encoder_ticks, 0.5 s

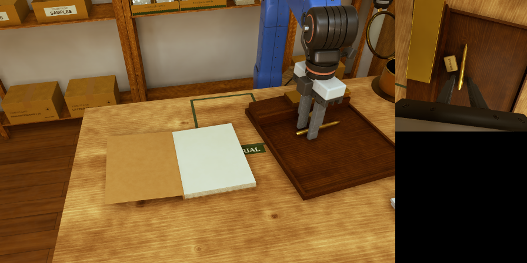R joints -38 -5 97 0 88 -109, 650 232 23, 0 0 -100, 54 84 0, 35. Camera 1325 421 587, -58 -48 -65, -61 79 -4
1611,1992,3156,2050,3045,812,35

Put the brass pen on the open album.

1611,1992,3155,2051,3045,812,0
